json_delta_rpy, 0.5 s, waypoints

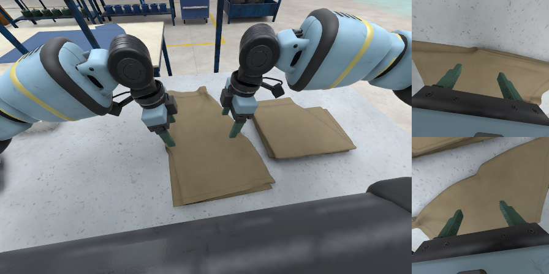R 478 -123 84, 1 13 -99, -100 -2 -1, 83. L 475 58 78, 0 -14 -99, 100 -1 0, 82. Base. Head -8 55. Camera 207 -10 410, 57 -8 -82, -14 -99 0

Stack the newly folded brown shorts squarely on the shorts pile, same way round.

{"right": {"position": {"x": 4.3, "y": 10.6, "z": -54.5}, "rotation": {"roll": -3.2, "pitch": -0.2, "yaw": 2.4}, "grip": 0.82}, "left": {"position": {"x": 1.1, "y": -10.0, "z": -52.2}, "rotation": {"roll": 3.5, "pitch": 0.1, "yaw": 2.5}, "grip": 0.82}, "base": {"forward": 0.0, "left": 0.2, "turn_left": 0.0}}
